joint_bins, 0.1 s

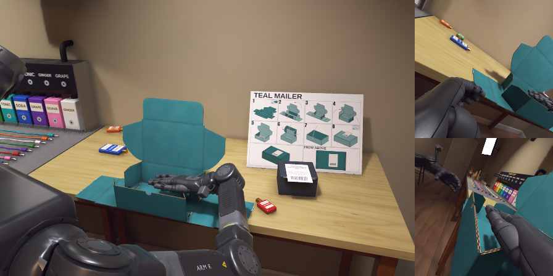R joints 58 13 -47 63 105 -75 -58, 500 48 16, -24 44 -87, 2 89 45, 24, tips 51 105 74, 27 140 101, 5 148 108, -17 145 97, -40 123 85. L joints -34 12 50 123 108 -60 9, 276 352 37, 45 -87 -22, -89 -46 -3, 83, tips 15 3 125, 21 -96 126, 3 -95 125, -13 -96 122, -27 -93 108. Torso joints 261. Base. Camera -129 -514 608, 76 51 -40, 55 -84 -2

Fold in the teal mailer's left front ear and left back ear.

128 128 128 128 128 128 128 65 127 128 128 128 128 128 128 128 128 128 128 128 128 128 128 129 131 127 128 126 128 130 218 128 127 128 128 129 128 128 130 128 128 129 128 128 129 129 128 128 128 128
